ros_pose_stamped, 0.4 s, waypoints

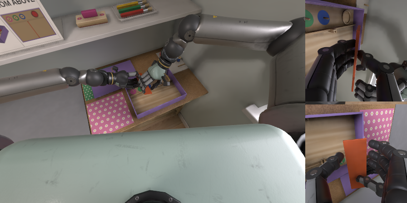R 428 2 190, -20 49 -85, -31 79 53, 49, tips 0 -34 145, 23 33 147, 0 33 147, -23 32 147. L 493 48 179, 31 -80 -51, 17 -48 86, 0, tips 0 9 144, 23 -8 146, 0 -8 146, -23 -8 146. Base. Head -4 64. Camera 117 -3 653, 44 -3 -90, -6 -100 0
right_pose: {position: {x: 0.4276, y: 0.0019, z: 0.1902}, orientation: {x: 0.181, y: -0.944, z: -0.270, w: 0.056}}
right_gripper: {position: 0.0495}
right_thumb: {thumb_x: 0.0000, thumb_y: -0.0345, thumb_z: 0.1448}
right_index: {index_x: 0.0230, index_y: 0.0325, index_z: 0.1466}
right_middle: {middle_x: 0.0000, middle_y: 0.0327, middle_z: 0.1469}
right_ring: {ring_x: -0.0230, ring_y: 0.0324, ring_z: 0.1469}
left_pose: {position: {x: 0.4928, y: 0.0480, z: 0.1793}, orientation: {x: 0.855, y: 0.156, z: 0.095, w: 0.486}}
left_gripper: {position: 0.0000}
left_thumb: {thumb_x: 0.0000, thumb_y: 0.0090, thumb_z: 0.1440}
left_index: {index_x: 0.0230, index_y: -0.0076, index_z: 0.1462}
left_middle: {middle_x: 0.0000, middle_y: -0.0077, middle_z: 0.1463}
left_ring: {ring_x: -0.0230, ring_y: -0.0079, ring_z: 0.1463}
base: {forward: 0.0000, left: 0.0000, turn_left: 0.000}
head: {pan: -0.064, tilt: 1.115}

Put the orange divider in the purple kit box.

right_pose: {position: {x: 0.4657, y: -0.0376, z: 0.2107}, orientation: {x: 0.182, y: -0.954, z: -0.231, w: 0.048}}
right_gripper: {position: 0.0496}
right_thumb: {thumb_x: 0.0000, thumb_y: -0.0349, thumb_z: 0.1449}
right_index: {index_x: 0.0230, index_y: 0.0329, index_z: 0.1466}
right_middle: {middle_x: 0.0000, middle_y: 0.0329, middle_z: 0.1471}
right_ring: {ring_x: -0.0230, ring_y: 0.0328, ring_z: 0.1469}
left_pose: {position: {x: 0.4923, y: 0.0465, z: 0.1790}, orientation: {x: 0.858, y: 0.157, z: 0.092, w: 0.480}}
left_thumb: {thumb_x: 0.0000, thumb_y: -0.0142, thumb_z: 0.1309}
left_index: {index_x: 0.0230, index_y: 0.0050, index_z: 0.1406}
left_middle: {middle_x: 0.0000, middle_y: 0.0052, middle_z: 0.1407}
left_ring: {ring_x: -0.0230, ring_y: 0.0044, ring_z: 0.1406}
